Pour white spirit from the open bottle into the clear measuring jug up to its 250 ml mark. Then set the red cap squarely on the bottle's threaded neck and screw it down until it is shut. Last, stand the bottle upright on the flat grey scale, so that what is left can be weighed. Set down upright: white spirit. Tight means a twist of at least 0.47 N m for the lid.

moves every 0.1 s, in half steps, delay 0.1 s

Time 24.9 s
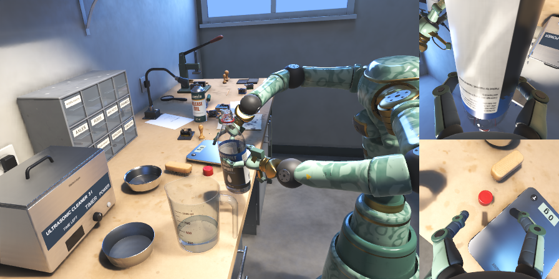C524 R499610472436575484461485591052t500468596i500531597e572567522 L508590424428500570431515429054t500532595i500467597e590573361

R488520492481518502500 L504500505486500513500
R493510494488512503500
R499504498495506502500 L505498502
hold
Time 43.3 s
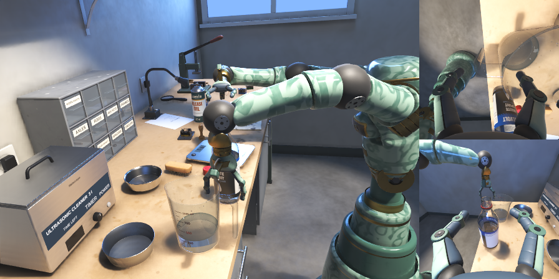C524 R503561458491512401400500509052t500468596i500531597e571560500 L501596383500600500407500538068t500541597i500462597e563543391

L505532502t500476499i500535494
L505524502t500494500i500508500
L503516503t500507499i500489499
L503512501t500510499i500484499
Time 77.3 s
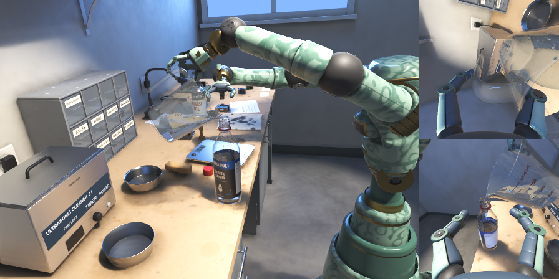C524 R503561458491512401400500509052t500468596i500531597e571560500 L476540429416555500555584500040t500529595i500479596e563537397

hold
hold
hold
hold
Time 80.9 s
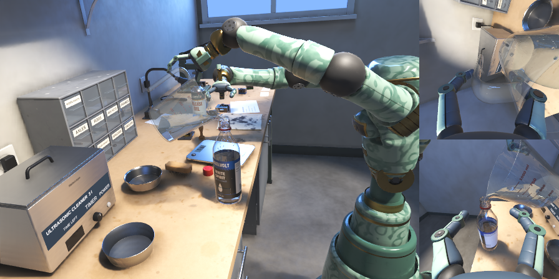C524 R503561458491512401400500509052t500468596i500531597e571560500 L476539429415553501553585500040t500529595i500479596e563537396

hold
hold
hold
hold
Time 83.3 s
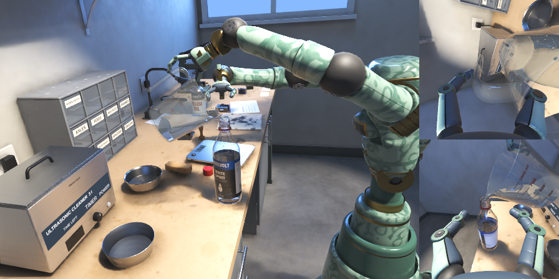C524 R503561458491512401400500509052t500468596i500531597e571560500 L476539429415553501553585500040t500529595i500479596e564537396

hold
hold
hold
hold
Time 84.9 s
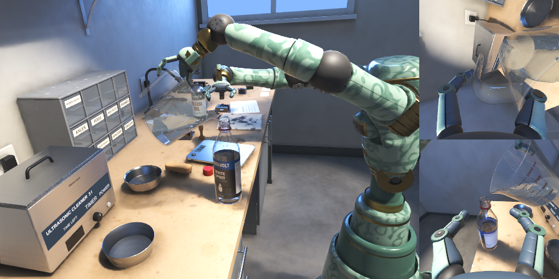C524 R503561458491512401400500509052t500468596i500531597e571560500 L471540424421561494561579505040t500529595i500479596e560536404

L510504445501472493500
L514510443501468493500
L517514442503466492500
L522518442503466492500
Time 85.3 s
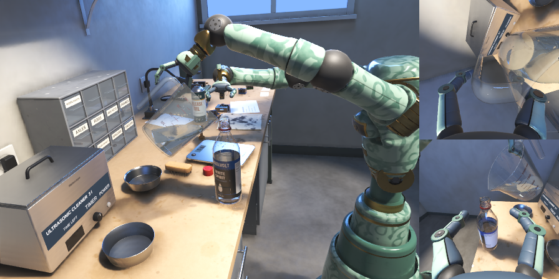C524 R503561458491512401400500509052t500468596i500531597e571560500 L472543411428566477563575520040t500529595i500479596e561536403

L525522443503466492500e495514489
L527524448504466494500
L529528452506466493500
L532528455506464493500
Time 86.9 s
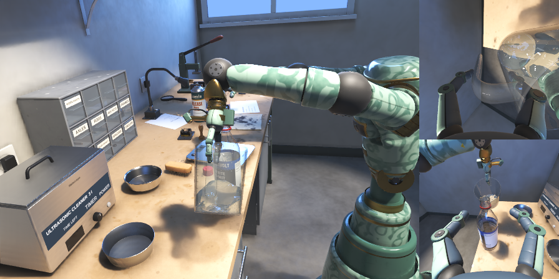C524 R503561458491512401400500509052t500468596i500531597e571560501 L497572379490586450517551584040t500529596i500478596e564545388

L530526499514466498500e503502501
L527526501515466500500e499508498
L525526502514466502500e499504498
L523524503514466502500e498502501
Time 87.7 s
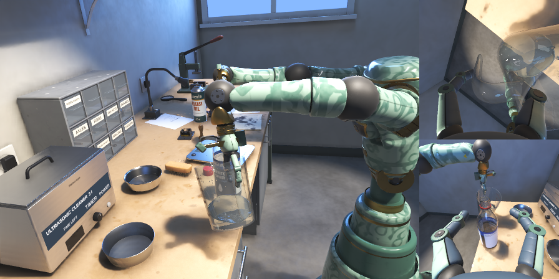C524 R503561458491512401400500509052t500468596i500531597e571560501 L506585379510595470470532590040t500529596i500478596e566547385

L509518509512466508500e496504502
L507516510512464508500
L502516510512464508500
L500516509512466508500
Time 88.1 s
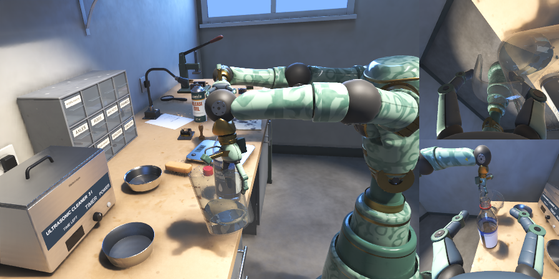C524 R503561458491512401400500509052t500468596i500531597e571560501 L507590381512598482445522581040t500529596i500478596e566548384

L498514510511466510500
L497514508509468511500
L494512507509470509500
L494510505509472509500
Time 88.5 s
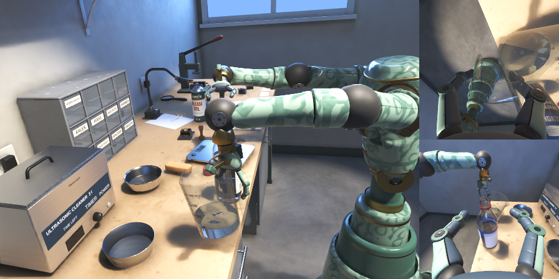C524 R503561458491512401400500509052t500468596i500531597e571560501 L506594382509599492426513566040t500529596i500478596e565550383

L494508505507474510500
L495506502506476508500
L495504502506478508500
L495502502504482509500
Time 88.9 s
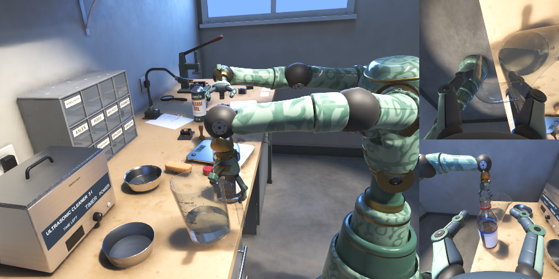C524 R503561458491512401400500509052t500468596i500531597e571560501 L503596383506600497415506552040t500529596i500478596e565551383

L498502501503486507500
L498502501502488505500
L498500501502490505500
L501498502500492504500
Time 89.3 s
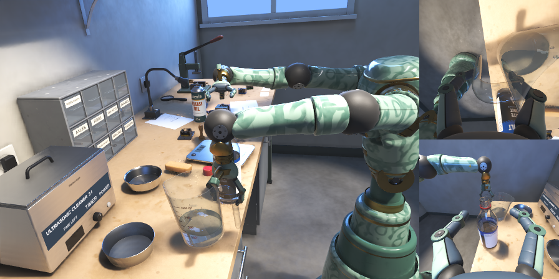C524 R503561458491512401400500509052t500468596i500531597e571560501 L501598383501600500409501541040t500529596i500478596e565552383

L503498501500494504500
hold
hold
hold
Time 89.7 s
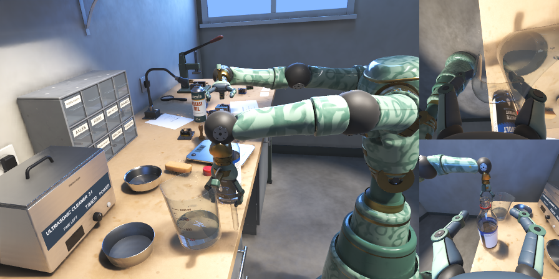C524 R503561458491512401400500509052t500468596i500531597e571560501 L501598383500600500407500538040t500529596i500478596e565552382

L503494503
hold
hold
hold
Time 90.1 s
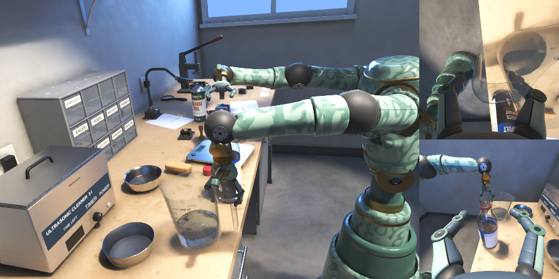C524 R503561458491512401400500509052t500468596i500531597e571560501 L501598383500600500407500538040t500529596i500478596e565552383

hold
hold
hold
hold
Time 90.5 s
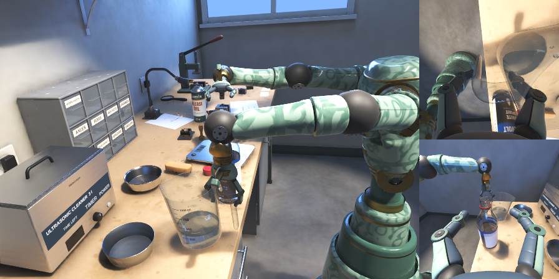C524 R503561458491512401400500509052t500468596i500531597e571560501 L501598383500600500407500538040t500529596i500478596e565552383

hold
hold
hold
hold
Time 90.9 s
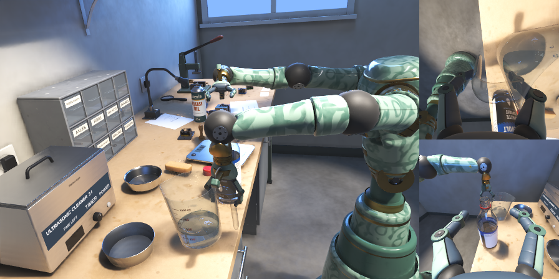C524 R503561458491512401400500509052t500468596i500531597e571560501 L501598383500600500407500538040t500529596i500478596e565552383

hold
hold
hold
hold
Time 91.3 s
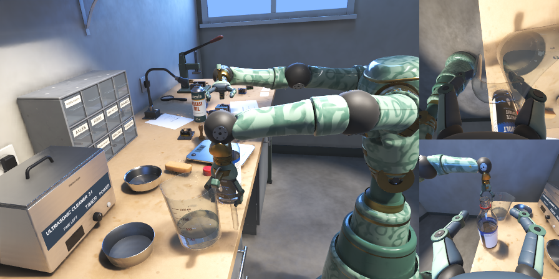C524 R503561458491512401400500509052t500468596i500531597e571560501 L501598383500600500407500538040t500529596i500478596e565552383

hold
hold
hold
hold
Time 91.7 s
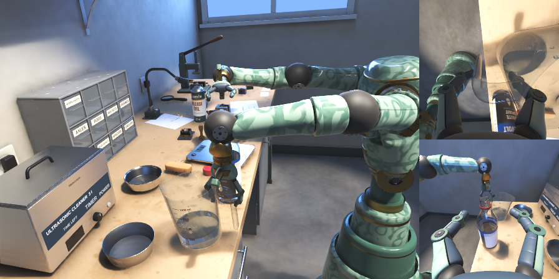C524 R503561458491512401400500509052t500468596i500531597e571560501 L501598383500600500407500538040t500529596i500478596e565552383

hold
hold
hold
hold
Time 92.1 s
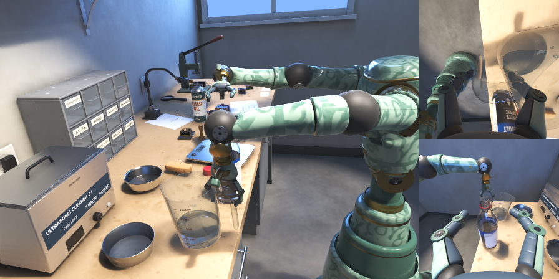C524 R503561458491512401400500509052t500468596i500531597e571560501 L501598383500600500407500538040t500529596i500478596e565552383

hold
hold
hold
hold
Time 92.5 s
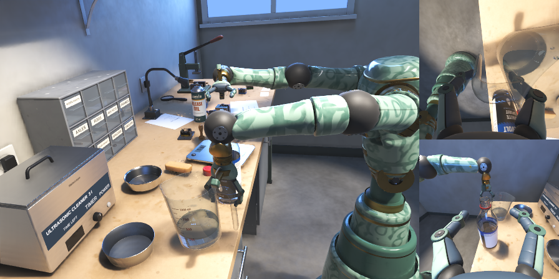C524 R503561458491512401400500509052t500468596i500531597e571560501 L501598383500600500407500538040t500529596i500478596e565552383

hold
hold
hold
hold
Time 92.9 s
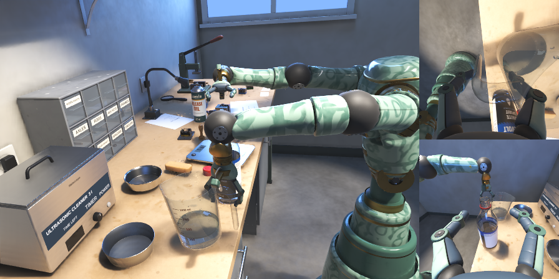C524 R503561458491512401400500509052t500468596i500531597e571560501 L501598383500600500407500538040t500529596i500478596e565552383

hold
hold
hold
hold
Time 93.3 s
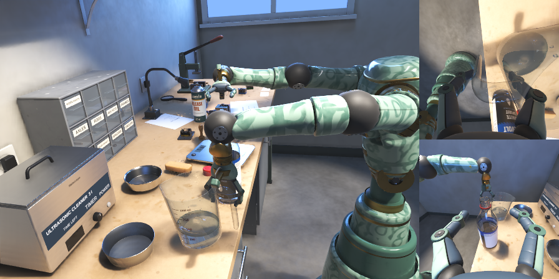C524 R503561458491512401400500509052t500468596i500531597e571560501 L501598383500600500407500538040t500529596i500478596e565552383

hold
hold
hold
hold
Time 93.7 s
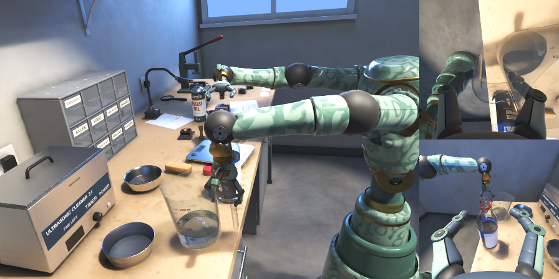C524 R503561458491512401400500509052t500468596i500531597e571560501 L501598383500600500407500538040t500529596i500478596e565552383

hold
hold
hold
hold
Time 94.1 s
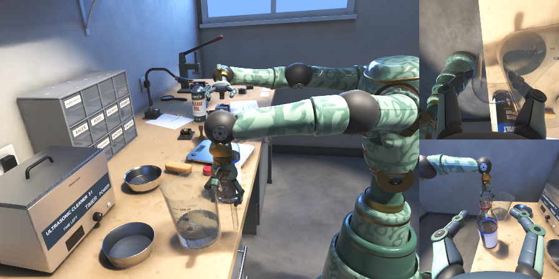C524 R503561458491512401400500509052t500468596i500531597e571560501 L501598383500600500407500538040t500529596i500478596e565552383

hold
hold
hold
hold
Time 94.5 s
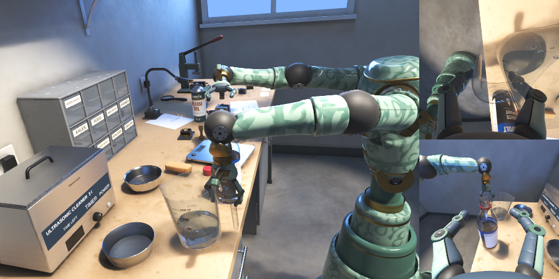C524 R503561458491512401400500509052t500468596i500531597e571560501 L501598383500600500407500538040t500529596i500478596e565552383

hold
hold
hold
hold
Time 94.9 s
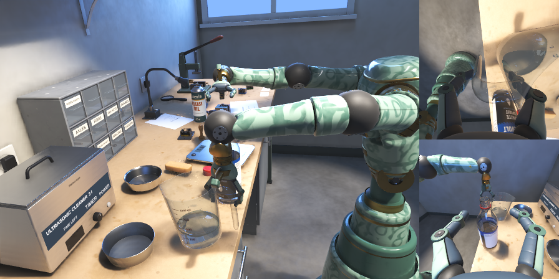C524 R503561458491512401400500509052t500468596i500531597e571560501 L501598383500600500407500538040t500529596i500478596e565552383

hold
hold
hold
hold
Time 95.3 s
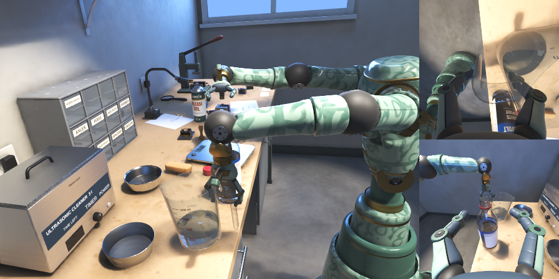C524 R503561458491512401400500509052t500468596i500531597e571560501 L501598383500600500407500538040t500529596i500478596e565552383

hold
hold
L505496502
L505498502502500504500
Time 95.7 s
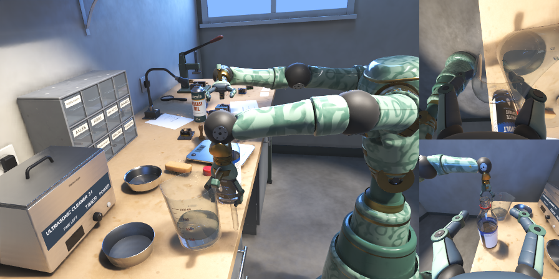C524 R503561458491512401400500509052t500468596i500531597e571560501 L501598383500600500407500538040t500529596i500478596e565552383

L508500503501500506500
L508502503500500509500
L510506502500500509500
L510510502500500511500
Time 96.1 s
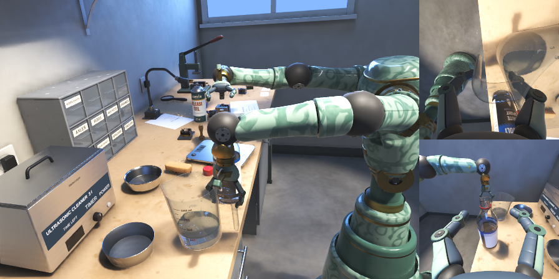C524 R503561458491512401400500509052t500468596i500531597e571560501 L501599383497600500407497538040t500529596i500478596e567552381

L510510502500500511500
L508508503500500509500
L505506502
L505504502
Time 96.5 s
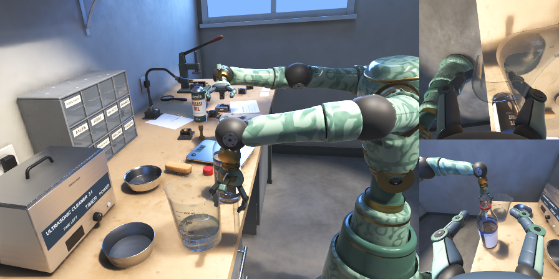C524 R503561458491512401400500509052t500468596i500531597e571560501 L503603383491600500408492538040t500529596i500478596e570553377

hold
hold
hold
L503498503500500500500t500475494i500530487
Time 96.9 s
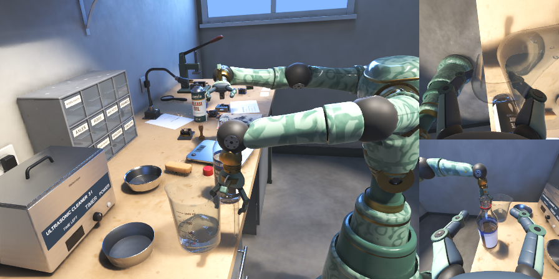C524 R503561458491512401400500509052t500468596i500531597e571560501 L503603383490600500408491538040t500529595i500478596e570553377

Lt500498500i500504500
Lt500502500i500499500
Lt500504500i500498500
Lt500509500i500490500
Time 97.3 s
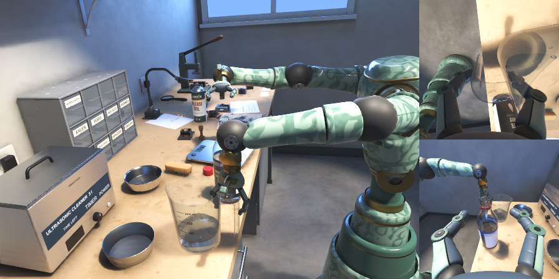C524 R503561458491512401400500509052t500468596i500531597e571560501 L503603383491600500408492538044t500530596i500476596e570553377

Lt500519499i500475499
Lt500517500i500476499
Lt500510500i500485499
Li500495500
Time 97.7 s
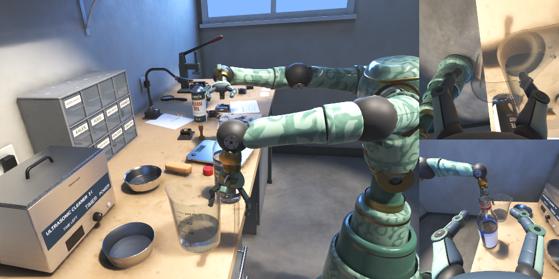C524 R503561458491512401400500509052t500468596i500531597e571560501 L503603383491600500408491538083t500549596i500453596e570553377

hold
hold
hold
hold
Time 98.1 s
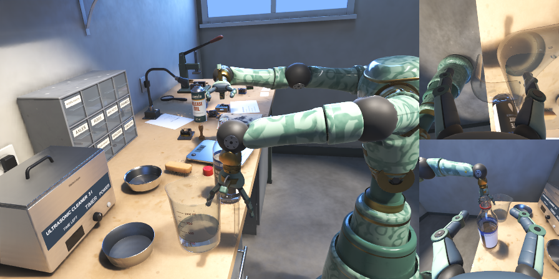C524 R503561458491512401400500509052t500468596i500531597e571560501 L503603383491600500408491538083t500550596i500450597e570553377

hold
L503494501
L503488501
L505478502
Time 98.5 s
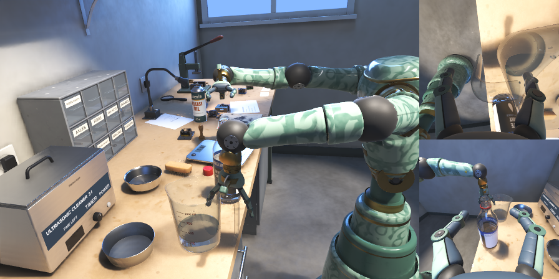C524 R503561458491512401400500509052t500468596i500531597e571560501 L503603383491600500408491538083t500550596i500450597e570553377

L505464502
L504452500
L503440501
L508438507506496504500
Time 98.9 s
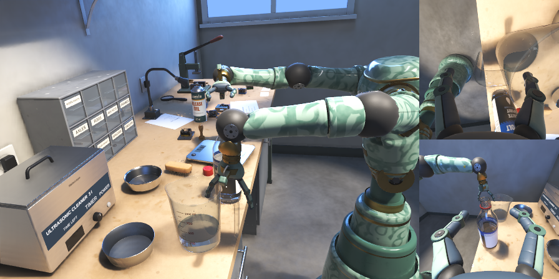C524 R503561458491512401400500509052t500468596i500531597e571560501 L503595383491600500408491538083t500550596i500450597e570549378

L515448519517486512500e520498482
L522464529529478520500
L526474534537474523500
L526480539541472523500
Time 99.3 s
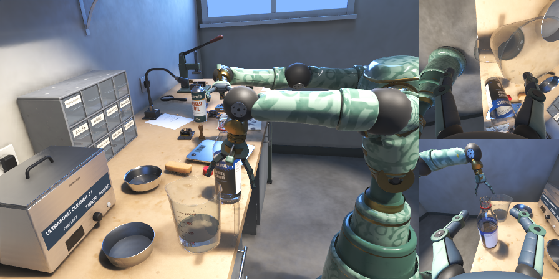C524 R503561458491512401400500509052t500468596i500531597e571560500 L505585388480597514406477524083t500550596i500450597e578551371

L525486541544470520500
L524492539546472519500
L522496538548474518500
L521502537550476514500
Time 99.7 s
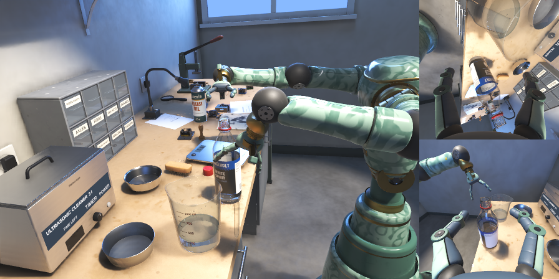C524 R503561458491512401400500509052t500468596i500531597e571560501 L510583396460583538409460493083t500550596i500450597e588562363

L519508537551478512500
L517514536551480512500
L517518536552482509500
L516522535554484508500
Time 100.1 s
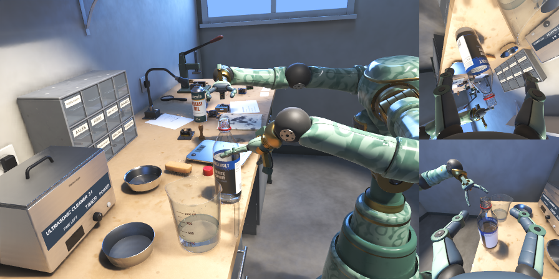C524 R503561458491512401400500509052t500468596i500531597e571560501 L513585404446560559416461462083t500550596i500450597e596575359

L513528534554486508500
L510532533553490506500e522534499
L508534532551492505500e516532506
L508536527546494503500e509548511
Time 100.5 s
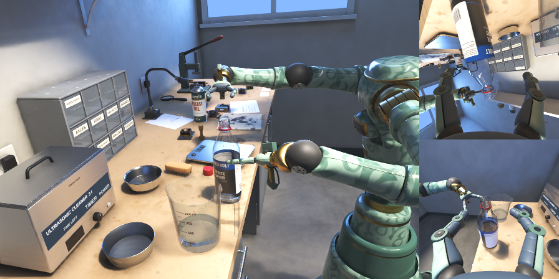C524 R503561458491512401400500509052t500468596i500531597e571560501 L515591411438530572422477442083t500550596i500450597e601585359

L506532524541496503500
L505528520534500502500
L506524517528500503500
L504518514521500502500
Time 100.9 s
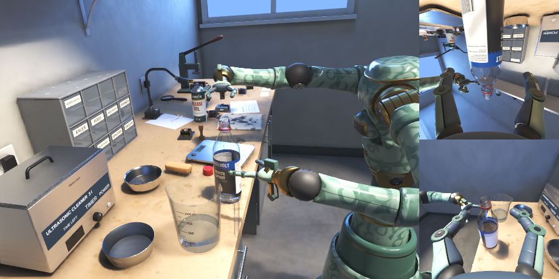C524 R503561458491512401400500509052t500468596i500531597e571560501 L515597416435510576424493436083t500550596i500450597e603595362

L504512509513502501500
L502506505509502500500
hold
L503498503
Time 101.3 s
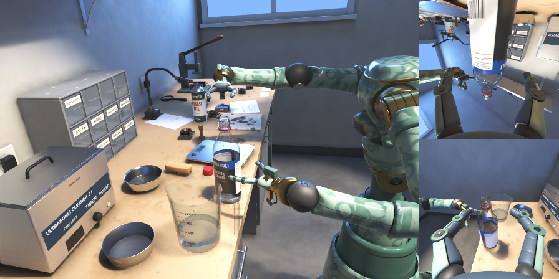C524 R503561458491512401400500509052t500468596i500531597e571560501 L515600418436500577423500436083t500550596i500450597e603604366

hold
hold
L498498505
L492498512
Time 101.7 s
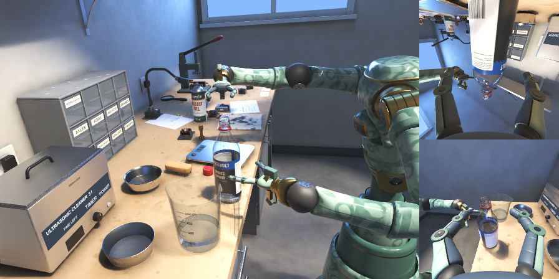C524 R503561458491512401400500509052t500468596i500531597e571560501 L515601418436500577423500436083t500550596i500450597e603604366

L484496523
L475496533
L469498538
L470498540
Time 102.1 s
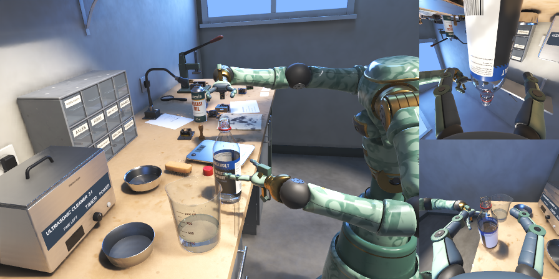C524 R503561458491512401400500509052t500468596i500531597e571560501 L510600424436500577423500436083t500550596i500450597e596604368

L476498535
L481498526
L489498518
L494498511
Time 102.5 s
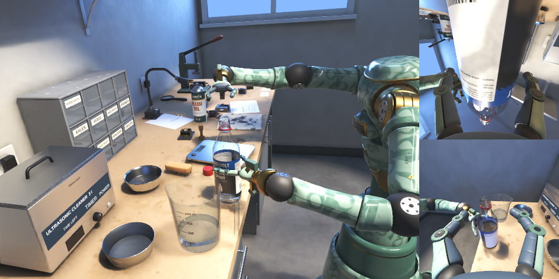C524 R503561458491512401400500509052t500468596i500531597e571560501 L505600430436500577423500436083t500550596i500450597e590604371

L499498507
hold
hold
R502502505504504498500e493528532 Lt500496501i500505500
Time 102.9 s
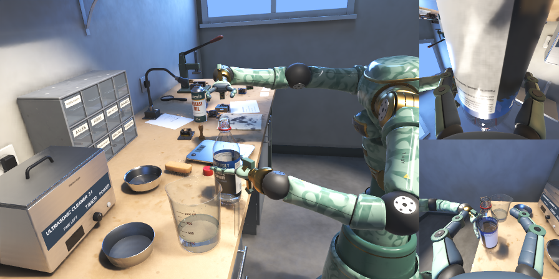C524 R503561458491512401400500509052t500468596i500531597e571560501 L504600431436500577423500436083t500550596i500450597e589604371

R500508511508508494500e495546557 Lt500494500
R502522519513516490500e498552569 Li500504500
R501532522518524487500 Lt500496500i500504500
R498538525522532486500 L504496500t500496500i500504500
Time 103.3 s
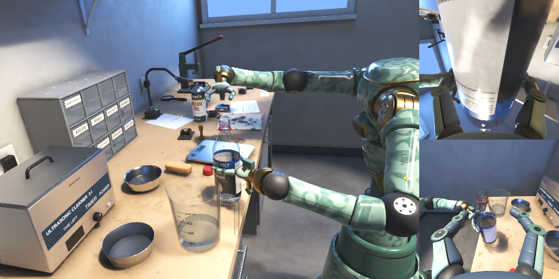C524 R502564460483520404402505518052t500468596i500531597e570571515 L504600431436500577423500436077t500544596i500456597e589603371

R496552524526538479500 Li500504500
R495556522526542479500 Lt500497500i500504500
R495562522525544482500 Lt500498500i500504500
R496566520525544482500 Lt500497500i500504500
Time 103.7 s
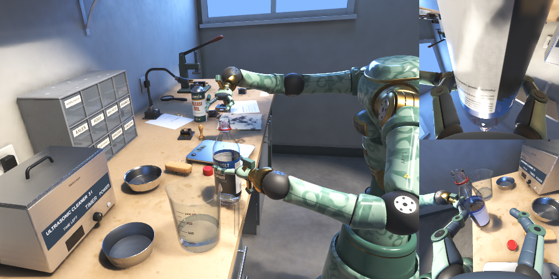C524 R499577466461542418413512547052t500468596i500531597e573574526 L504600431436500577423500436068t500540596i500461597e589604371

R494568516523546483500 Lt500497500i500499500
R494570511521548484500e500482504 Lt500495501i500510501
R495574509522550486500e497478493 Lt500481500i500532497
R494578507521550488500e492486477 Lt500468495i500549485
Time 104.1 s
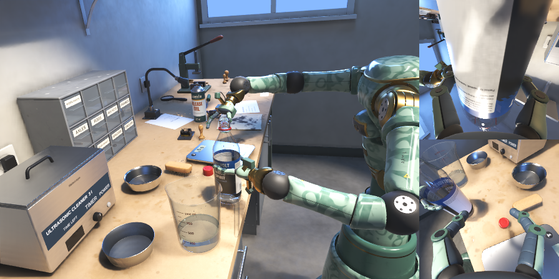C524 R497593469443560444436511576052t500468596i500531597e574571529 L504600431436500577423500436065t500538597i500462597e589604371

R495578502517548490500e488498464 Lt500464492i500551480
R496570500515544493500 L503492501t500463491i500550479
R497558499512538497500 L503484501t500464490
R500540500508526499500 L504470500
